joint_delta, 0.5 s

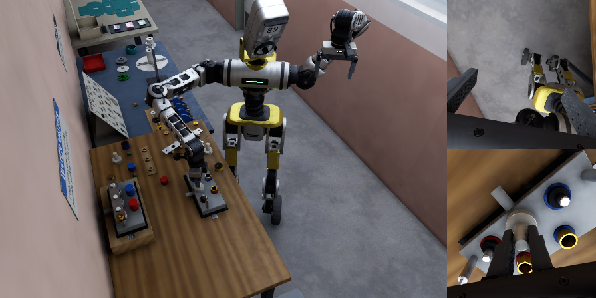R joints 96 40 -113 90 -85 71 -45, 485 -208 943, 0 0 -100, -100 -6 0, 19. L joints 9 144 26 92 -30 111 -156, 274 296 1380, 0 0 -100, 0 -100 0, 110. Torso joints 470. Base. Camera 1439 64 2097, -71 -12 -70, -14 99 -3

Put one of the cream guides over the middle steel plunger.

R500500499501500499496510 B500500500
